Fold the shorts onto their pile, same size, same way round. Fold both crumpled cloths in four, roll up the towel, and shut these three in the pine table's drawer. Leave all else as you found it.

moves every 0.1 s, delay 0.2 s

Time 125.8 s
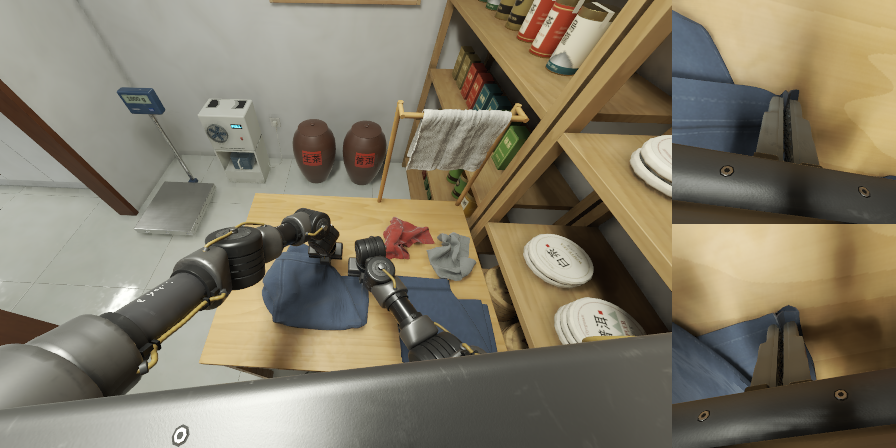C554 R519706336499600500600501494002e549642265 L487705357501598521600500494004e448605306 E494554

R499480501504506500500 L492477500501495499500
R498473501506509500500 L490469499502494498500
R499468503507510500500 L488465499502494498500
R499467503507511500500 L486465500502494498500
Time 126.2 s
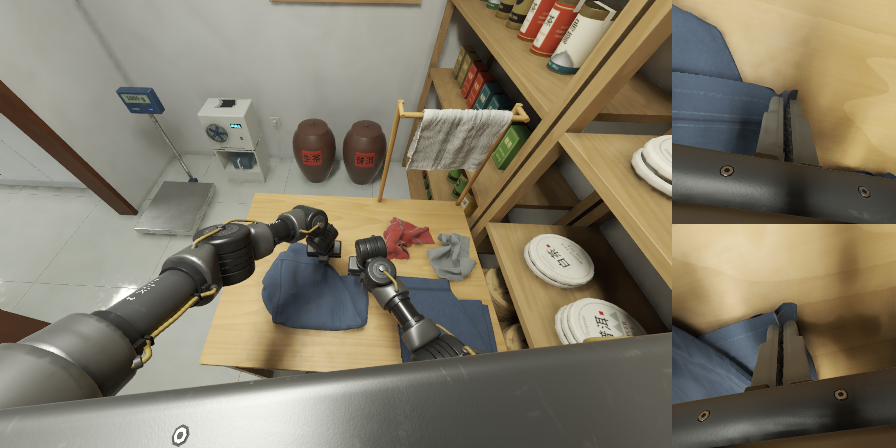C555 R519702335499600503599501489002e550642263 L485701356501598522600500497004e441604307 E494554

R499466503507512500500 L485467501501493498500e472489507
R498467504507512501500 L484469502502492498500
R498468504508512502500 L484471502503491498500
R499469504508511503500 L483472502504490496500
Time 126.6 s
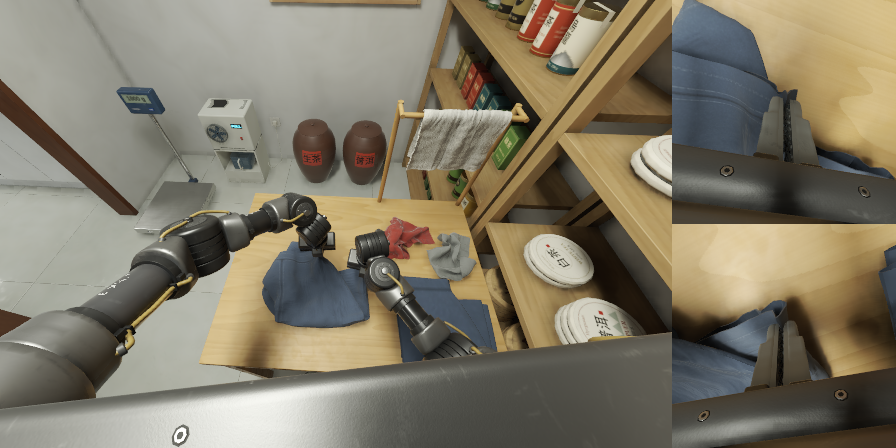C554 R518690337500599513597503475002e558643264 L481688357502597524600497505004e428601310 E494554

R498468505509511504500 L481473502505489495500
R498468507509512504500 L480474503505489494500
R498468510509512505500 L479475503505488494500
R499469512509512505500 L478476504506488494500
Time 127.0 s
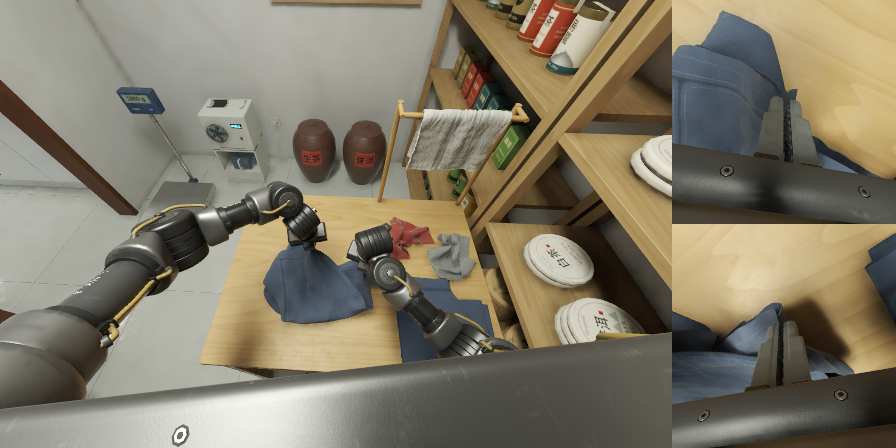C555 R518678338500597523592509462002e565641269 L474677357503595530598492517004e417599310 E494554

R499469513509512505500 L477476504506488494500
R499470513510512504500 L476477504506489495500e472493495
R499470515510511505500 L475477505505489495500
R500470517510511505500 L473478505506488495500
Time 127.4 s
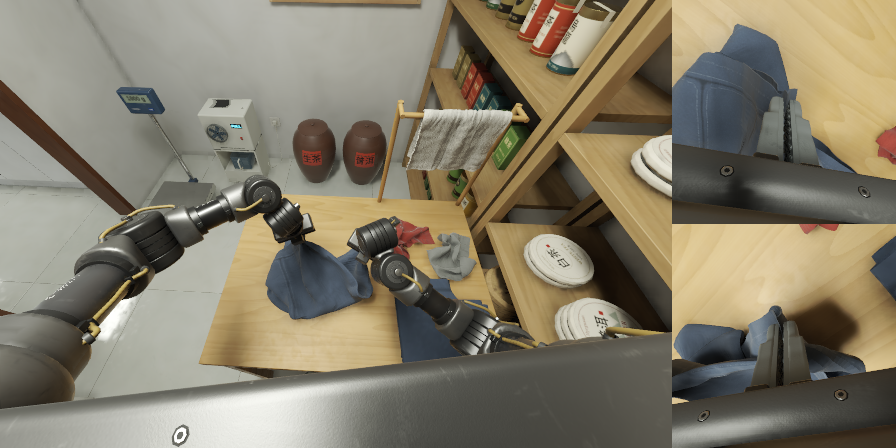C555 R517664343499593536583522448002e574637279 L465666359506592538593481533004e403597307 E494554

R500469519509512505500 L472479506506488494500
R500469520509512505500 L471480506506488494500
R500470520510512505500 L469481506506488494500
R500471521510511505500 L468482506506488494500e475504483
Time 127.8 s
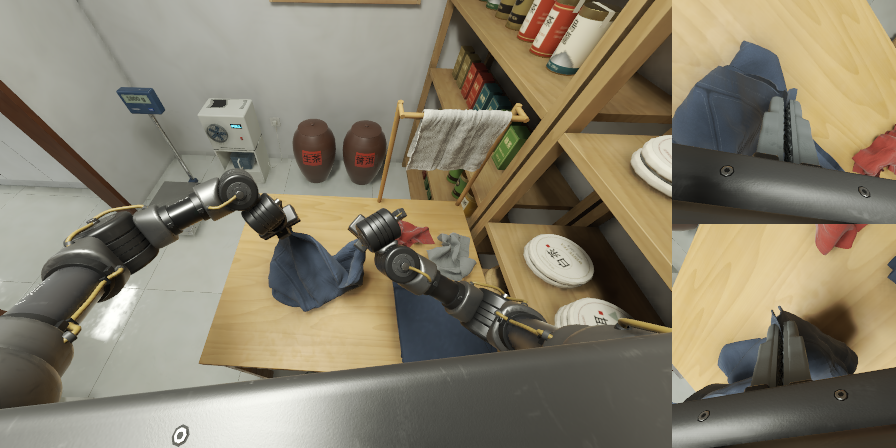C555 R517654348499588547574532441002e578633286 L456659360505589545586473543004e395596305 E494554

R501472521510511505500 L469484506505489494500e477511479
R501474520508510504500 L471486506505490495500e481511480
R501478517507509503500 L475489505505491496500e483507483
R500484513505506503500 L481492504504493497500e487503488
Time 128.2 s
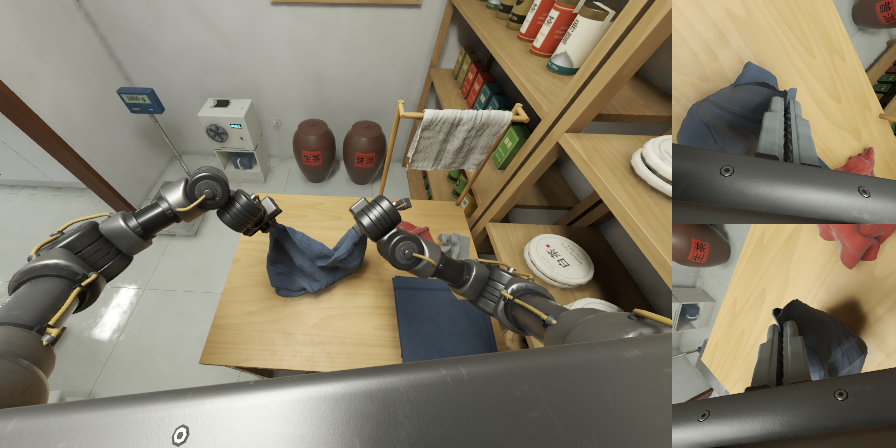C555 R517643356501582558562544435002e582625297 L444652363505585552576463553004e385596299 E494554

R500490509504504502500 L487495503502495498500
R501495504502502501500 L494497501501498499500
R501497502 L498499500
hold
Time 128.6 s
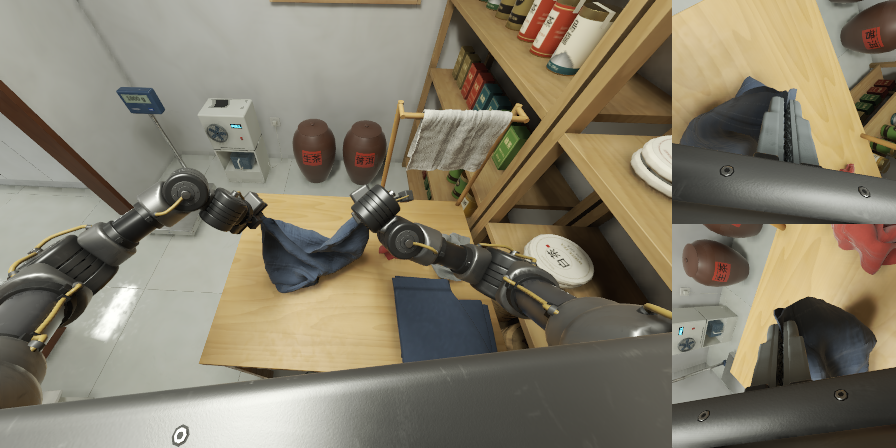C555 R517637362504577563554551433002e583620303 L436649364503582557569457558004e380598294 E494554

hold
hold
hold
hold
